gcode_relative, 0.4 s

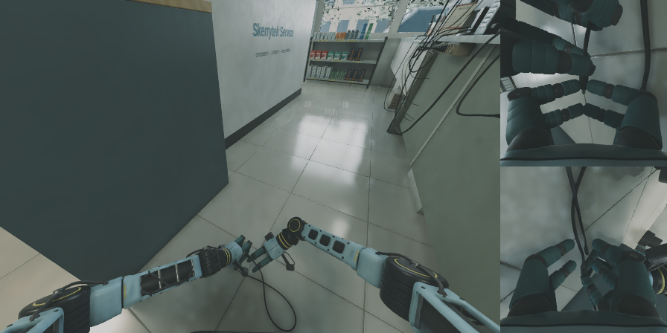R 440 -11 51, -25 70 -67, -55 46 70, 23, tips 19 -20 131, 19 19 131, -19 19 131, -19 -19 131. L 492 32 43, 53 -46 -71, -53 48 -70, 5, tips 19 11 108, 19 -11 109, -19 -6 108, -19 6 108. Base. Camera 139 2 740, 80 2 -60, 2 -100 0

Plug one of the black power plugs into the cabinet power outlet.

T1 G91 G1 X0.1 Y1.2 Z-0.9 A0.0 B0.0 C0.0 S9.4
T1 M100 (thumb) 0.0 8.4 0.0
T1 M100 (index) 0.0 -8.0 0.0
T1 M100 (middle) 0.0 -6.4 0.0
T1 M100 (ring) 0.0 6.4 0.1
T2 G91 G1 X0.0 Y0.0 Z0.0 A0.0 B0.0 C0.0 S0.0
